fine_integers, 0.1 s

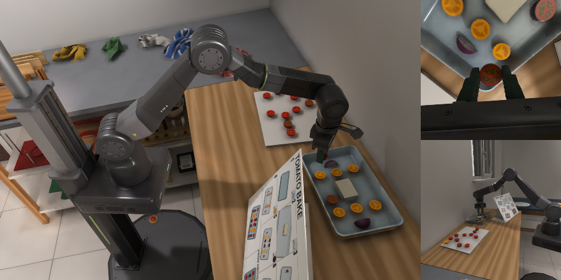R 722 37 98, 0 0 -100, -44 -90 0, 32. Base. Camera 540 -705 938, -17 69 -71, 99 11 -13
72195,3704,9766,-30585,7022,63,3184,0,0,0

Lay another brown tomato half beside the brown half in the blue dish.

72960,-951,8381,-30582,7179,53,2978,1,-11,-2
